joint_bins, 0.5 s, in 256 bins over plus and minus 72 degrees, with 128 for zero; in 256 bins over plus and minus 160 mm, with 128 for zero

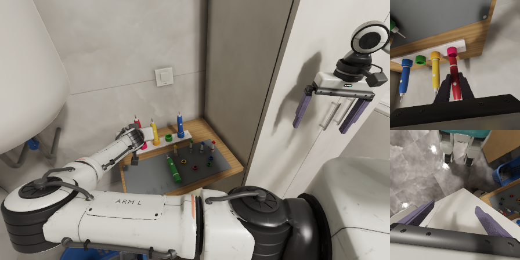R joints 122 8 -100 79 122 -91 68, 440 7 270, 0 0 -100, 0 100 0, 128. L joints 70 104 -92 101 32 -24 70, 470 675 110, 75 37 -54, -45 90 0, 24. Torso joints 387. Base. Camera -83 301 631, 75 16 -64, 21 -98 0

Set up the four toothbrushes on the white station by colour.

128 128 128 128 128 128 128 255 132 125 119 126 114 130 141 2 128 128 128 128
